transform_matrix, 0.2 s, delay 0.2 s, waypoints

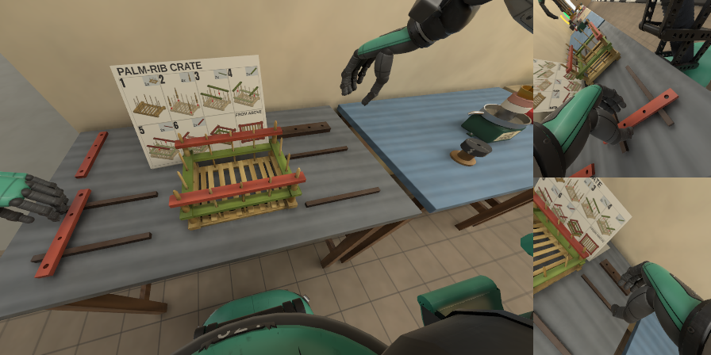R 490 -330 266, 0 1 -100, 94 34 0, 40, tips 15 19 124, 21 74 125, 4 75 126, -13 75 122, -27 76 110. L 426 425 80, 1 0 -100, 6 100 0, 40, tips 15 -19 125, 21 -74 125, 4 -74 125, -12 -75 121, -27 -77 109. Base. Head -14 44. Camera 134 -19 466, 60 -17 -78, -23 -97 3
right matrix: -0.336 0.942 0.000 0.490 0.942 0.336 0.007 -0.330 0.006 0.003 -1.000 0.266; gripper: 0.040; thumb: 0.015 0.019 0.124; index: 0.021 0.074 0.125; middle: 0.004 0.075 0.126; ring: -0.013 0.075 0.122; little: -0.027 0.076 0.110
left matrix: -0.998 0.058 0.010 0.426 0.058 0.998 -0.002 0.425 -0.011 -0.001 -1.000 0.080; gripper: 0.040; thumb: 0.015 -0.019 0.125; index: 0.021 -0.074 0.125; middle: 0.004 -0.074 0.125; ring: -0.012 -0.075 0.121; little: -0.027 -0.077 0.109
base: 0.000 0.000 0.000
head: -0.237 0.772

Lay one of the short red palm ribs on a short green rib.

right matrix: -0.331 0.944 -0.003 0.490 0.944 0.331 0.005 -0.330 0.006 -0.001 -1.000 0.266; index: 0.021 0.073 0.125; little: -0.027 0.077 0.110
left matrix: -0.999 0.049 0.010 0.425 0.049 0.999 0.002 0.421 -0.010 0.002 -1.000 0.067; gripper: 0.039; index: 0.021 -0.075 0.125; middle: 0.004 -0.074 0.124; ring: -0.012 -0.076 0.121; little: -0.027 -0.078 0.110
head: -0.232 0.761
